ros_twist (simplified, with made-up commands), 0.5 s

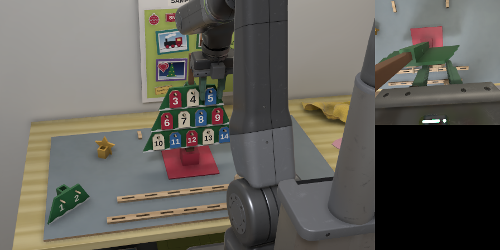R 525 -10 246, 15 0 -99, 2 -100 0, 36. Base. Camera -545 274 838, 83 -17 -53, -19 -98 1

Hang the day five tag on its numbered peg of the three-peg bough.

twist: {linear: {x: -0.004, y: 0.000, z: 0.001}, angular: {x: 0.00, y: -0.02, z: 0.01}}
gripper: {position: 0.000}
cmd_vel: {linear: {x: 0.000, y: 0.000}, angular: {z: 0.000}}
